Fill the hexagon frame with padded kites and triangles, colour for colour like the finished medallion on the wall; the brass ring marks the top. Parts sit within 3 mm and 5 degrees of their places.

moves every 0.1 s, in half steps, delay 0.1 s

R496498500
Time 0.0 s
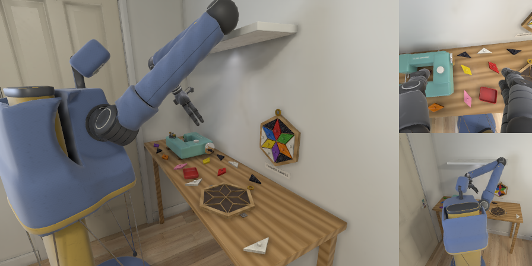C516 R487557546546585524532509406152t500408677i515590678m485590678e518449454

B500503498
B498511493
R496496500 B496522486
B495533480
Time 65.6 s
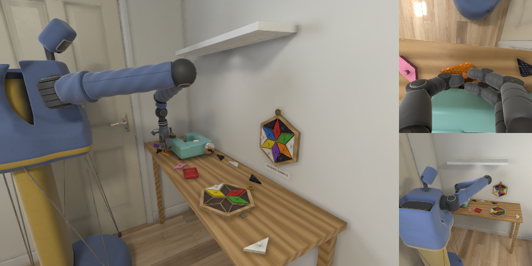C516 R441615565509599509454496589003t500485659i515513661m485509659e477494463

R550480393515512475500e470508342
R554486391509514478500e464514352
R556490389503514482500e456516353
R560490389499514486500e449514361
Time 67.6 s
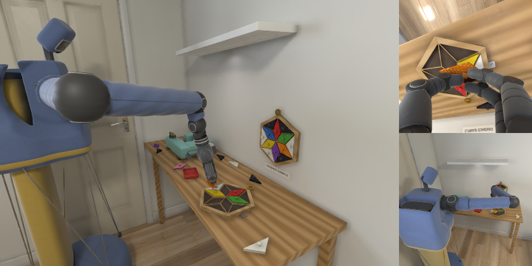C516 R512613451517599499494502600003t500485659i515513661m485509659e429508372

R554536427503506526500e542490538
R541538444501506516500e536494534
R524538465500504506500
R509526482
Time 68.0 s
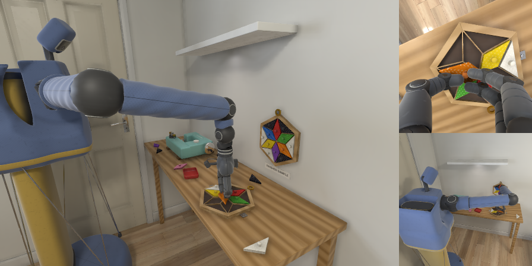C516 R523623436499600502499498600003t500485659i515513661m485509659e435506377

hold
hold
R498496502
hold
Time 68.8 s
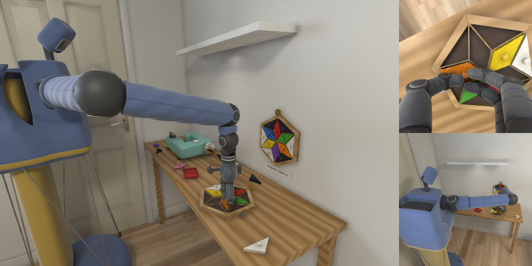C516 R523625435501600500502500600003t500485659i515513661m485509659e435507377

R498504500
R502508502
R502508502
R498506502
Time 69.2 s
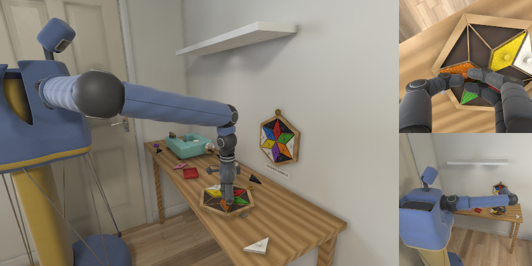C516 R523626435502600500503499600003t500485659i515513661m485509659e435507377

R496504500
R496502500
hold
hold
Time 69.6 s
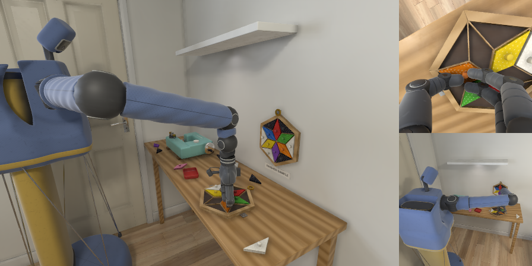C516 R523628435502600500503499600003t500485659i515513661m485509659e435508377

Rt500502499i500497498
R496496502t500500501i500499500
Rt500498500i500502500m500502500
R498494500t500497500i500503500m500503500
R498496500t500496500i500505500m500505500
Rt500495500i500506500m500508501
Rt500497499i500504499
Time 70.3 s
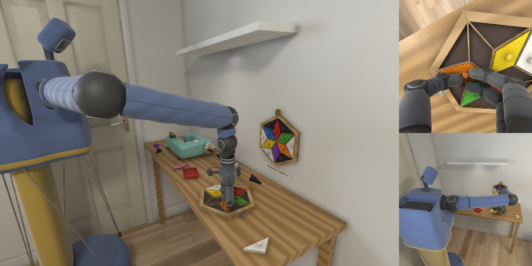C516 R523628435502600500503499600014t500480659i515518661m485515660e435508377

Ri500502499
R498490500i500500499m500502500
R498484498
R501470490500498496500
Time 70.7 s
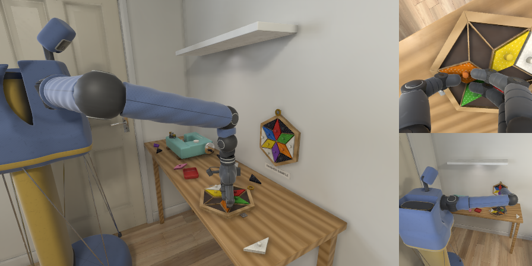C516 R523626435502600500503499600016t500479658i515519660m485518660e435508377

R503456480498496492500
R508450460493492482500
R515454443488488471500
R524462417486484471500
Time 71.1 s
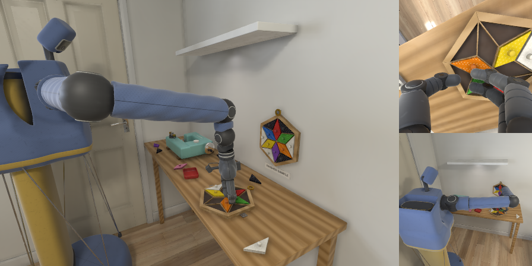C516 R526618427514599497498504600017t500479658i515519660m485518660e426509369

R532472396487482479500
R538482382489480489500
R541494376490478499500
R540504382493478510500t500501500
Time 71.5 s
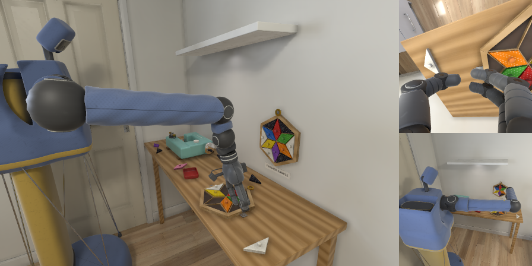C516 R534614403523597492484512598017t500479658i515519660m485518660e418511363

R538514390499480520500
R531522414506484528500
R523526439510490531500
R514526465507494522500
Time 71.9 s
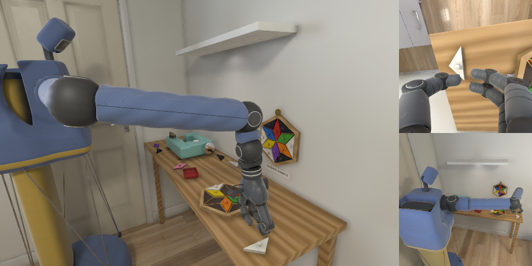C516 R540619384505600498471503596016t500480658i515519660m485518660e430509372

R507526480503496510500
R498516492500498504500
R496504498
Re515486515
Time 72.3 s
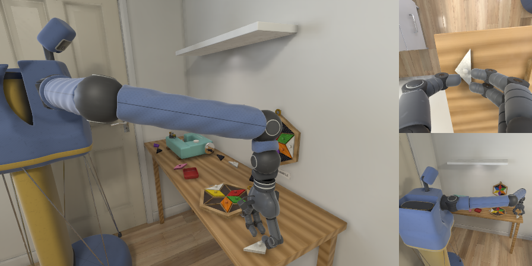C516 R541624381500600500469500595016t500480658i515519660m485518660e435510377

hold
hold
hold
R496506498
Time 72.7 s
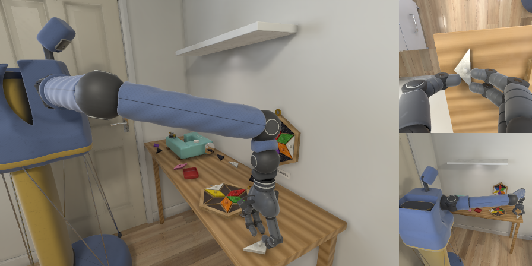C516 R542624382500600500469500595016t500480658i515519660m485518660e436508378

R496516498
R496522498
R498518500
R498512502
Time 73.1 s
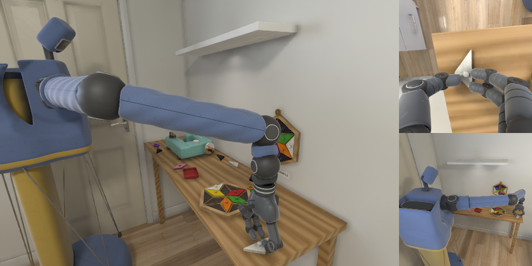C516 R542628381500600500469500595016t500480658i515519660m485518660e437509379

R496508502
hold
hold
hold
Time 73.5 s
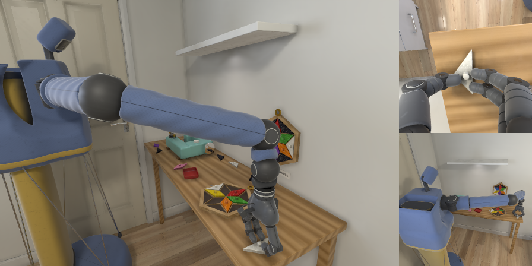C516 R541630381500600500469500595016t500480658i515519660m485518660e437509379

R498496502
Rt500504500i500496500m500496500
Ri500495500m500495500
Rt500504500i500495500
Rt500503500i500495500m500495500
Rt500503500i500495500m500495500
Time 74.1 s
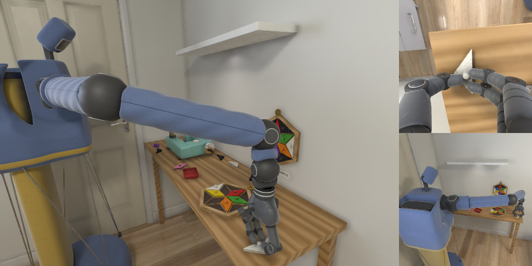C516 R542630381500600500469500595006t500485658i515514660m485513660e437509379

Rt500498500i500499500m500495500
Ri500500499m500495500
Rt500501499i500498499m500500499
Rt500504499i500497499m500500499
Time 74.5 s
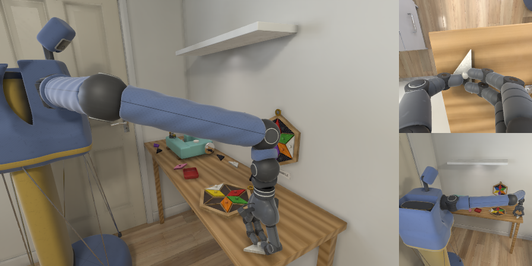C516 R542630381500600500469500595004t500483658i515513660m485508660e437509379

Ri500497499
R496494502i500497499
R496490502t500503499i500496498
R496480504
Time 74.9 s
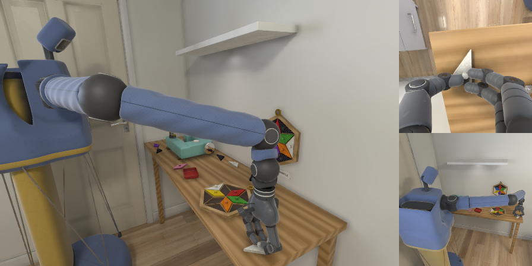C516 R541630381500600500469500595003t500485658i515513661m485509659e436509379

R494460508500498500500m500499500
R489444513500494498500
R481434527495488486500
R470434542487484475500
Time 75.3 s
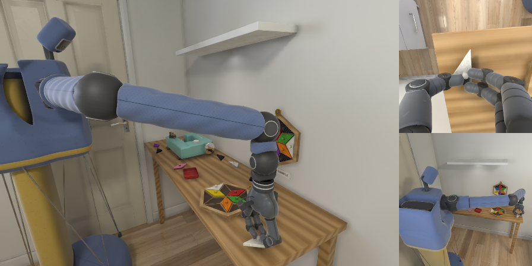C516 R541622383502600499466501594002t500485658i515513661m485508659e430508373

R461444554482478467500
R456456566480474465500
R450468579480468469500e422532452
R445476593481464477500e444530467
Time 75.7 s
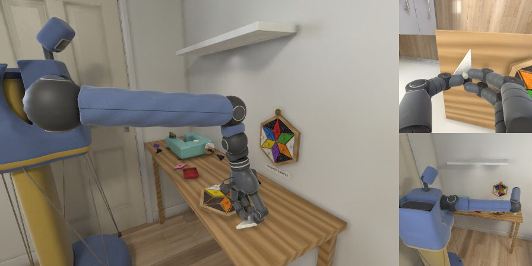C516 R533611394526596488454524585002t500485658i515513661m485508659e412513359

R440486603485458489500
R436494607488456499500
R434504609490456507500
R436508607491456510500
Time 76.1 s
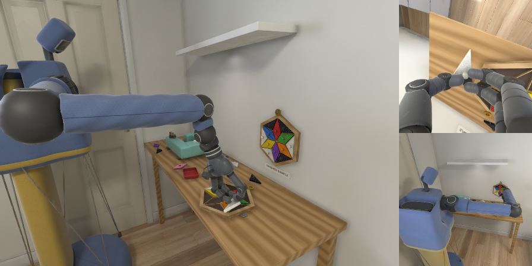C516 R521609416537592486433537565002t500485658i515513661m485508659e409515358

R438516605493456514500
R441522601495458520500
R449528589500462530500
R460530576504466540500
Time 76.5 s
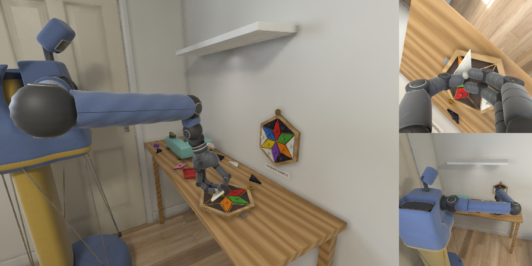C516 R509613437531595492414532539002t500485658i515513661m485508659e417512363

R469534558508474544500
R478534545508482540500
R482536529504488528500
R489532517503492516500
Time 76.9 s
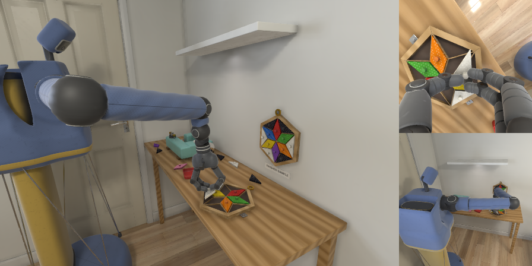C516 R503621449505600499403505524002t500485658i515513661m485508659e430509372

R492520508502496506500
hold
hold
Re508482506
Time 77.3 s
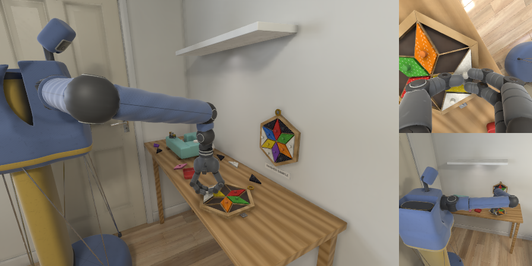C516 R502625450500600500402500521002t500485658i515513661m485508659e431509374

Re508484506
Re508484506
Re508482506
Re508482506
R496498502
R494500502496498500500
R494502504496496500500
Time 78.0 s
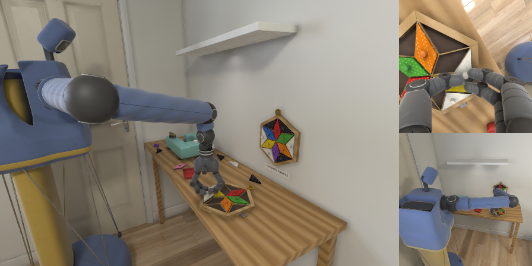C516 R502625450500600500402500521002t500485658i515513661m485508659e432509374

R496502504
R498504502
R498506502
R496506504
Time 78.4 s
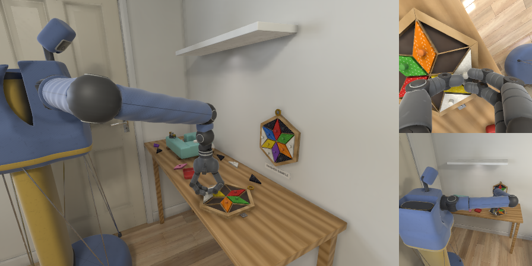C516 R501627451500600498402501519002t500485658i515513661m485508659e433510375

R496506502
R498504500
R498504500
hold
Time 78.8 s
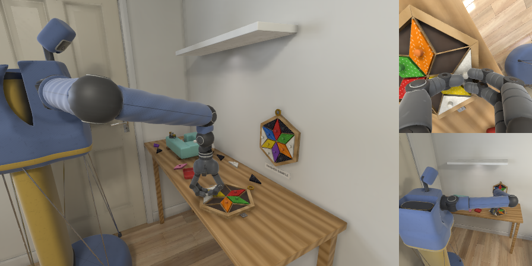C516 R501628451500600498402501519002t500485658i515513660m485508659e433510375

hold
Rt500502499
R498498502t500501500i500498500
Rt500499500i500501500m500501500
Rt500498500i500502500m500502500
Rt500496500i500504500m500504500
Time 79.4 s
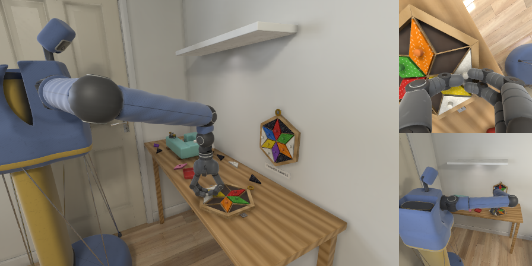C516 R501628451500600498402501519004t500485658i515514660m485508659e433510375

Rt500495500i500505500m500505500
Rt500494500i500506500m500508500
R496494500t500495501i500505501m500507501
R496490502t500496501i500504501
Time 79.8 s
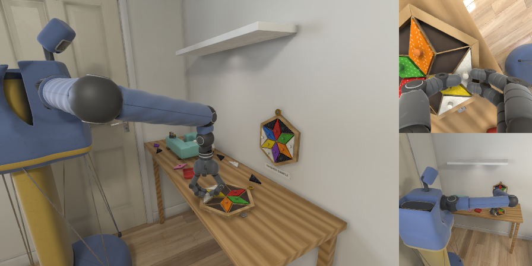C516 R501628451500600498402501519016t500479658i515519660m485516659e433510375

R496482506t500499501i500501500m500503501
R491466516498502500500t500502500i500499500
R483452527498502498500i500498500
R469446552499504488500
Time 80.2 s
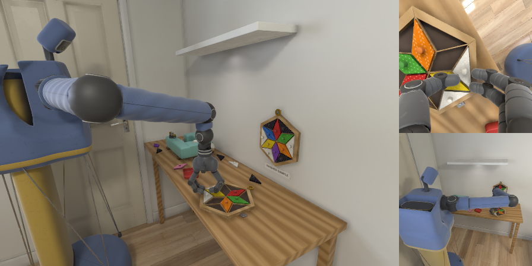C516 R499621455502600497402502521017t500479659i515519660m485519660e433509375

R456448574499506480500
R447458591502508472500
R443470599504508468500e509494511
R440482603508510468500e521494519
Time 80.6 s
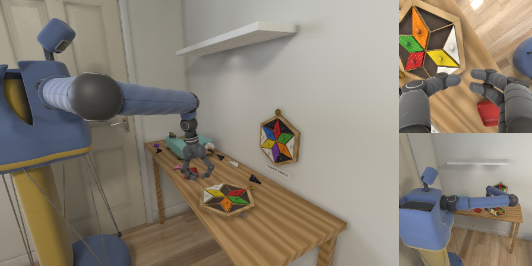C516 R490614471520598498405520525016t500479658i515519660m485519660e434508376

R438486607509510472500e534494534
R436490609513508479500e544494544
R436492613515508485500e557492561
R436494615514508493500e564492576
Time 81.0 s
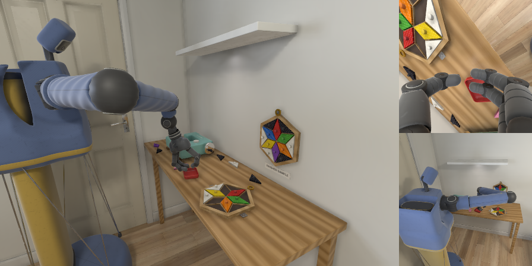C516 R478612494537593504412533534016t500479658i515519660m485519660e445506388

R436496615514508501500e567492586
R438496615514508507500e563492592
R438498615514508509500e561490597
R438498615514508509500e558496605
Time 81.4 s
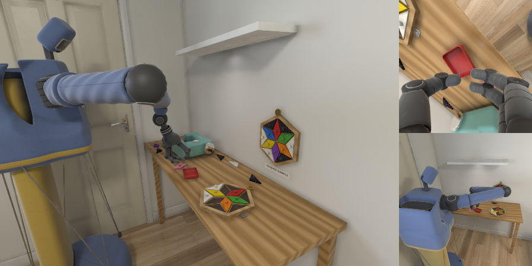C516 R466612518535593510414528542016t500479658i515519660m485519660e460503410

R438496615514508509500e554496609
R436502615512506509500e550502615
R438500615512506507500e544502617
R438500615514508507500e536502614
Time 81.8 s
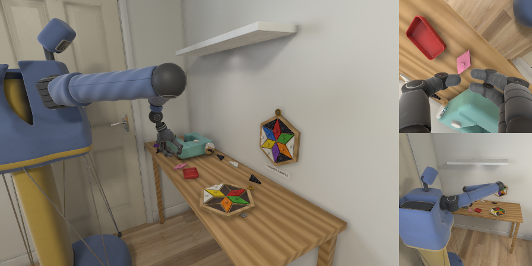C516 R451612546530594517415518550016t500479658i515519660m485519660e472502437

R438502615514508507500e530510616
R438504615514508507500e524512613
R438504615514508507500e518512613
R438504615510508509500
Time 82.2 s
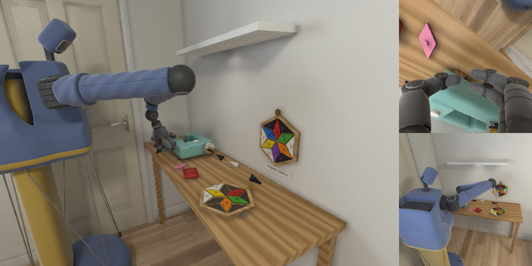C516 R440613567528593524418510556016t500479658i515519660m485519660e478502466

R438506615505508514500
R442506613497508520500e500510618
R444508609489508523500e493510622
R448510605483508523500e487510623
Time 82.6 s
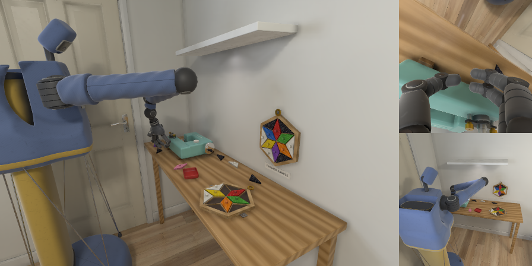C516 R428615591517597520421501561016t500479658i515519660m485519660e478504494

R451514597479508525500e477490629
R455518586477506523500e469458627
R462518574479506517500e461444622
R473524553485504511500e471476585
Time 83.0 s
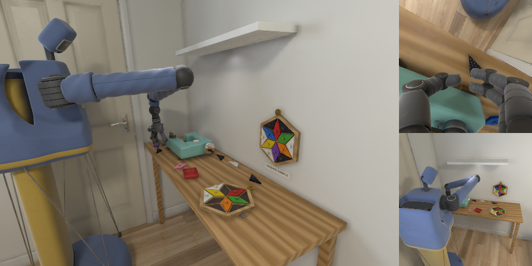C516 R418620609502600503424500565016t500479658i515519660m485519660e472497522

R484520533494502506500e483504547
R491516514498502502500
hold
hold
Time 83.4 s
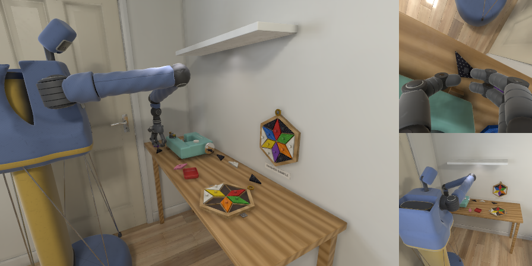C516 R416623613500600499425500566016t500479658i515519660m485519660e469497529

hold
R496510502
R494522502502498500500
R496526502
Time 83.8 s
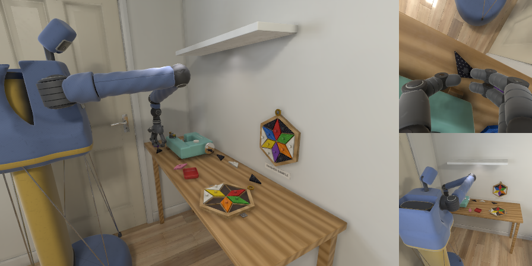C516 R416626613500600500425500566016t500479658i515519660m485519660e469499529

R498520502
R496514500
R496510500
hold
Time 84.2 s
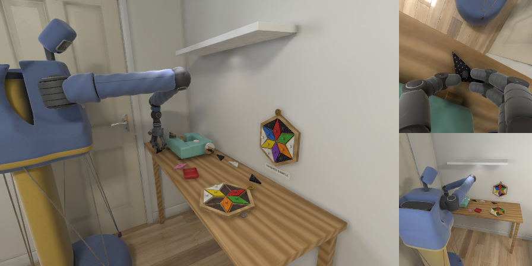C516 R416630614500600501425499566016t500479658i515519660m485519660e470502529

hold
hold
Rt500505500i500495500m500495500
hold
Ri500495500m500495500
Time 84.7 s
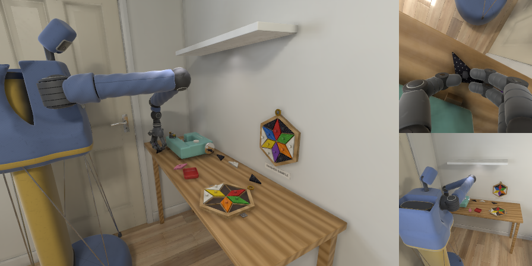C516 R416630614500600501425499566008t500484658i515515660m485515660e470502529

Rt500503500i500495500m500495500
Rt500503500i500495500m500495500
Rt500499500i500499500m500495500
Rt500500499i500499499m500500499
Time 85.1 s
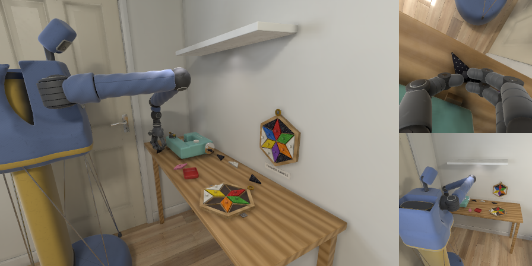C516 R416630614500600501425499566004t500485659i515513661m485510660e470502529

Rt500502498i500497498m500500499
Rt500503498m500500499
hold
R498496500t500503499m500499500
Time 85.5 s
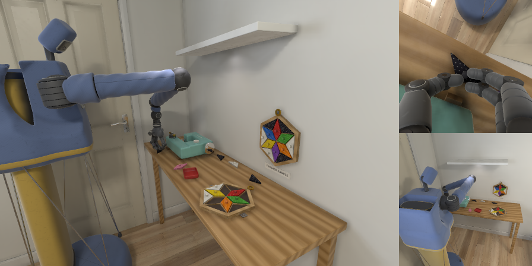C516 R416630614500600501425499566004t500484658i515512661m485510659e470502529

R498488498
R500474492500504498500i500496499
R503456482500506498500
R508442460504512498500e513460449
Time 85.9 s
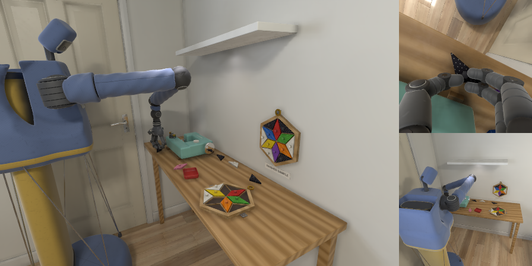C516 R417624611501600501427500568003t500485659i515512661m485509659e470499527

R518436435510520495500e523456411
R525438411517528491500
R531448398523534487500
R536458392523536485500
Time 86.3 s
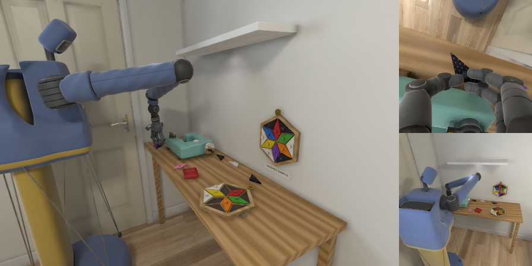C516 R423612592510599514442494582003t500485659i515512661m485509659e476491504

R542466390521538485500e516486355
R548470390517540487500e508486358
R552474391515542491500e500490356
R558478391510542495500e492496353
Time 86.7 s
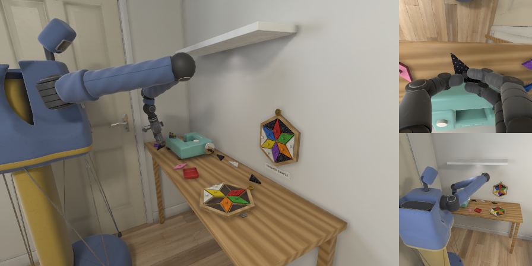C516 R433607572521595522464487592003t500485659i515512661m485509659e477488474

R564480391506542498500e484498353
R566484393504544500500t500504498i500495497m500499499e478504355
R570484398504544500500e470504360
R573486402504544498500e465510364
